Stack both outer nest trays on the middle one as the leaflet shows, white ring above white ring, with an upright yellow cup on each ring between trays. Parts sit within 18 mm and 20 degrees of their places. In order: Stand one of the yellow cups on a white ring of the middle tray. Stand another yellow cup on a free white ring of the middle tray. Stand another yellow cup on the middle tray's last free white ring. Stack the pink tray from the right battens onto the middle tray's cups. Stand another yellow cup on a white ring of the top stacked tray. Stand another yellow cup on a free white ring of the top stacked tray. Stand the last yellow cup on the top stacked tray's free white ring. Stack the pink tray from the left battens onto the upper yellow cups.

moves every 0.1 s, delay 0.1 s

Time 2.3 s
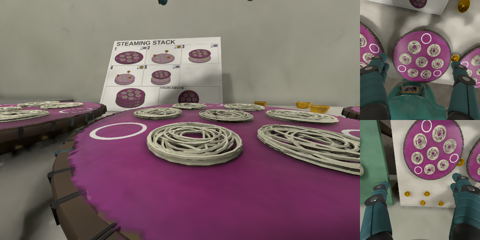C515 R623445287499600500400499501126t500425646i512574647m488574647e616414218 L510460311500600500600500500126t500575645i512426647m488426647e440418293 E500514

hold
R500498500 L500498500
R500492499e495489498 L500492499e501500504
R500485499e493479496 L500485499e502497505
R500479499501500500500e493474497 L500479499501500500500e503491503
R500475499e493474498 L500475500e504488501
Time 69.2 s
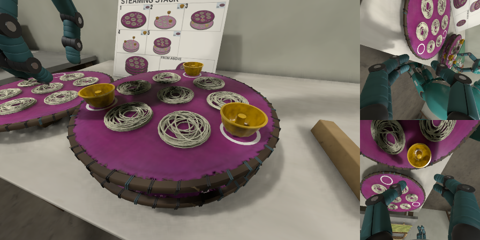C539 R457507292479598500500500400056t500463646i512536647m488536647e542441295 L364507298569571514569429515045t500531646i512470647m488470647e360443231 E500538

B498529491
B498532490
B498533490
B498534489
B498536489
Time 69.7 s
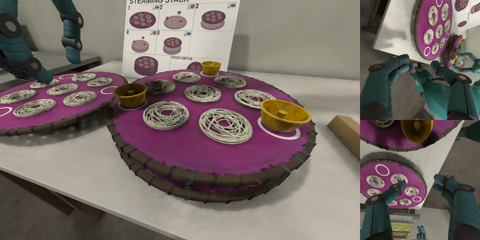C539 R457507292479598500500500400056t500463646i512536647m488536647e544441295 L364508298569571514569429515045t500531646i512470647m488470647e362443230 E500538

B498537489
B498538488
B498539488
B498539488
B498539488
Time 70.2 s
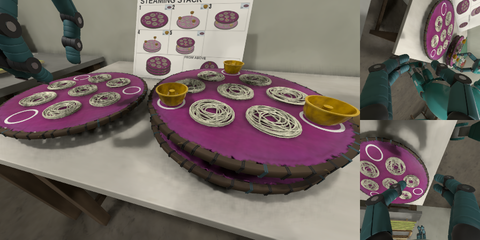C539 R457507292479598500500500400056t500463646i512536647m488536647e544441295 L364508298569571514569429515045t500531646i512470647m488470647e362443230 E500538

B498539487
B498539487
B498540488
B498539488
B498538488
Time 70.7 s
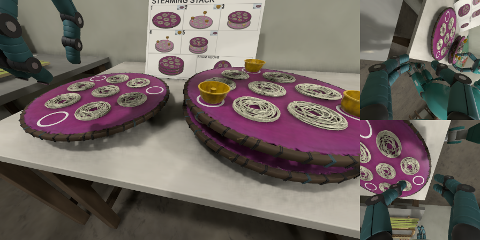C539 R457507292479598500500500400056t500463646i512536647m488536647e543441295 L364507298569571514569429515045t500531646i512470647m488470647e362443230 E500538

B498536489
B498535489
B498534489
B498533490
B498532490
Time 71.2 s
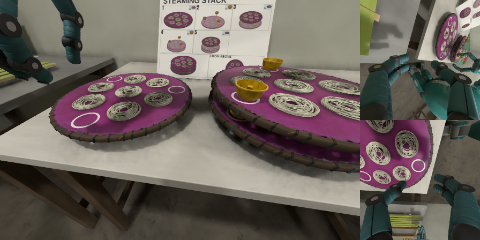C539 R457507292479598500500500400056t500463646i512536647m488536647e542441295 L364508298569571514569429515045t500531646i512470647m488470647e360443231 E500538

B498530491
B498527492
B498526492
B499524492
B499521493
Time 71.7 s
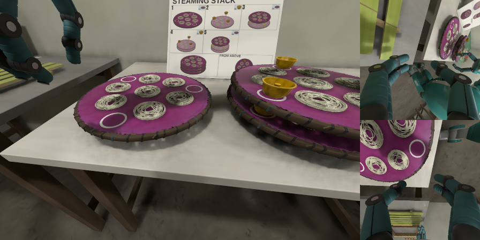C539 R457507292479598500500500400056t500463646i512536647m488536647e542441295 L364507298569571514569429515045t500531646i512470647m488470647e360443231 E500538

B499518494
B499516495
B499513496
B499511497
B499508498
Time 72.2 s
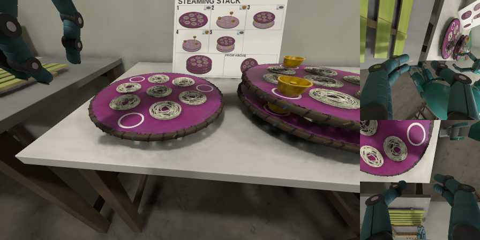C539 R457507292479598500500500400056t500463646i512536647m488536647e544441295 L364508298569571514569429515045t500531646i512470647m488470647e362443230 E500538

B500505498
B500503499
hold
hold
hold
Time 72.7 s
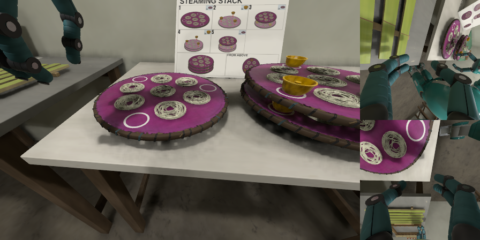C539 R457507292479598500500500400056t500463646i512536647m488536647e544441295 L364508298569571514569429515045t500531646i512470647m488470647e362443230 E500538

hold
hold
R508500507502496500500t500505500i500495500m500495500 L506500500
R517500516504491499500 L514500501500499500500
R528501527506485499500t500505500i500495500 L525500501500497500500
R537502536509479499500t500504499i500497499m500497499 L534501502500497500500
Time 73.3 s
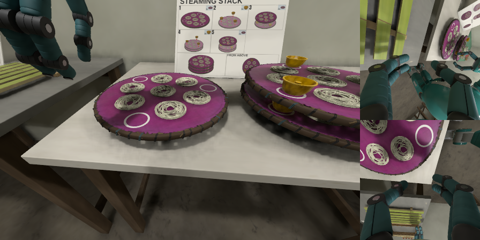C539 R464507298480598503513505401048t500467646i512532647m488532647e550441296 L370508299569571516569429517045t500531646i512470647m488470647e362439228 E500538

R541503543511475499500t500501500i500499500m500499500 L539502502500496500500
R541503546511473500500i500499500 L542502503500496500500
R540504547512471502500 L545503503500496500500
R539504547513469504500 L547504503500495500500
R536505544512468506500 L547504502500495500500
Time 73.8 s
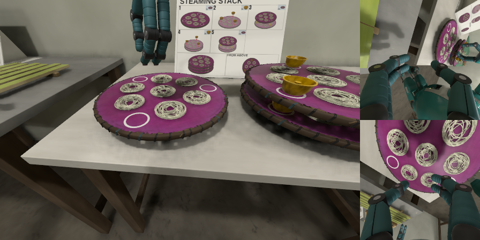C539 R485509323472595512559526424045t500468646i512531647m488531647e573446296 L393509300567571521568430522045t500531646i512470647m488470647e364432223 E500538

R533506541511468507500 L547505502500496500500
R530507535510468508500 L547506503500496500500
R529508530510468509500 L546507503500495500500
R530509524508468510500 L546508502500495500500
R531510519507468511500 L546509502500496500500
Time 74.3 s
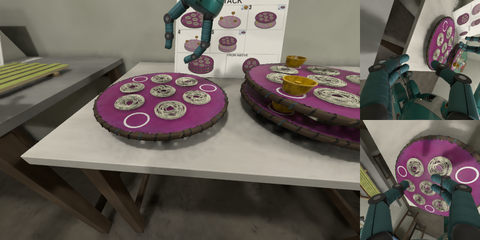C539 R501512342451587505584548476045t500468646i512530647m488531647e588459292 L419513302564572527566430528045t500532646i512470647m488470647e363433225 E500538

R533511514505467512500 L547510502500496500500
R534512508503468512500 L545511502500496500500
R535514503501470512500 L542513502500496499500
R536515501500472511500 L539514502500496499500
R530515499500478509500 L531514501500497500500
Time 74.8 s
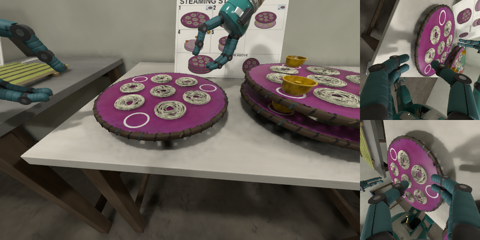C539 R520519346437574475570567524045t500468646i512530647m488531647e586472291 L443520303562572531564430533045t500532646i512470647m488470647e362447234 E500538

R522513498500485506500 L521514501500498500500e501517517
R512509498500491503500 L510510501500498500500e501508511
L503504500
hold
hold
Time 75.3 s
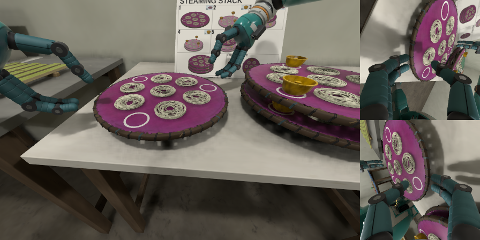C539 R526522345437570466561572534045t500468646i512530647m488531647e581474292 L449524303562571533563430534045t500532646i512470647m488470647e362451239 E500538

R500508499 L500507501
R498516499 L502515502
R495521497500500499500 L505521503
R493520496 L506521504
R492516496 L507516504
